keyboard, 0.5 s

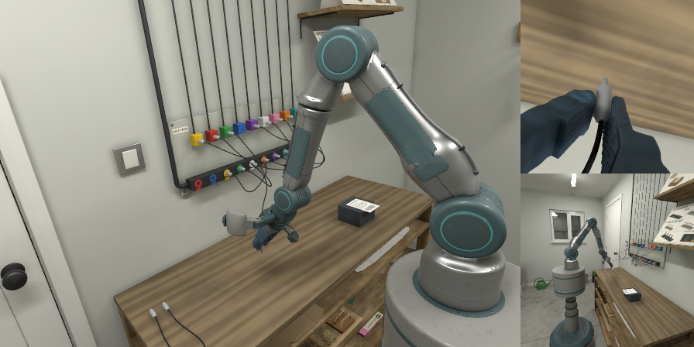R -57 564 874, -45 80 39, -72 -7 -69, 12. Base. Camera 716, -3 35 94, 100 9 0

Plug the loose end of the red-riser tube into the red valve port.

> a28 r38 w13 i15 q3 j12 x12
